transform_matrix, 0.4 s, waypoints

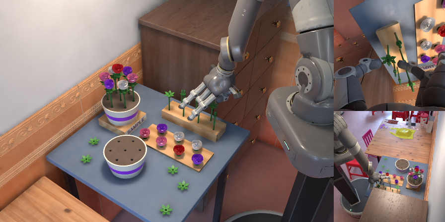R 236 -362 912, 13 -18 -97, 91 40 5, 39, tips 0 -32 158, 30 124 158, 0 30 160, -30 124 157. Base. Camera 574 713 1827, -11 -75 -65, -99 15 0
matrix: -0.381 0.915 0.133 0.236 0.898 0.401 -0.183 -0.362 -0.220 0.050 -0.974 0.912; gripper: 0.039; thumb: 0.000 -0.032 0.158; index: 0.030 0.124 0.158; middle: 0.000 0.030 0.160; ring: -0.030 0.124 0.157
base: 0.000 0.000 0.000

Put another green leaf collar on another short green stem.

matrix: -0.381 0.915 0.133 0.236 0.898 0.401 -0.183 -0.362 -0.220 0.050 -0.974 0.917; gripper: 0.045; thumb: 0.000 -0.035 0.158; index: 0.030 0.124 0.157; middle: 0.000 0.033 0.160
